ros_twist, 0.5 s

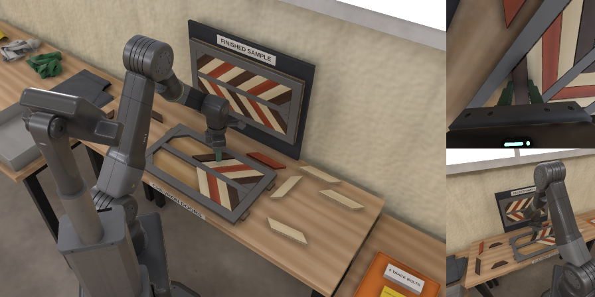R 357 -372 37, 0 0 -100, -100 8 0, 30. Base. Camera -690 -170 1124, 70 -15 -70, -21 -98 -1

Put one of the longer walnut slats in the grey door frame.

twist: {linear: {x: -0.001, y: -0.002, z: -0.004}, angular: {x: 0.00, y: 0.00, z: 0.00}}
gripper: {position: 0.045}
cmd_vel: {linear: {x: 0.000, y: 0.000}, angular: {z: 0.000}}
